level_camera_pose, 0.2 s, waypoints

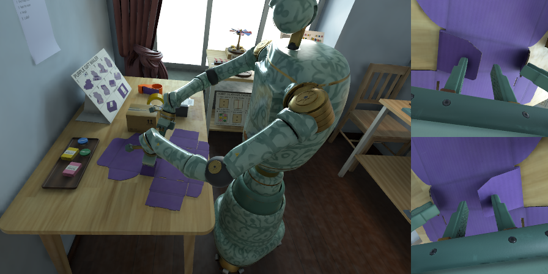R -145 720 857, -23 88 -40, 13 44 89, 38. L -160 720 734, -12 88 45, 12 -44 89, 39. Base. Camera 1516, 7 61 79, 99 -11 0
R464680464477588460513544589038 L460680433488588545512456589039 B500500500

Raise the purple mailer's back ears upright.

R463684462477588459513544589038 L460684436488588545512456589039
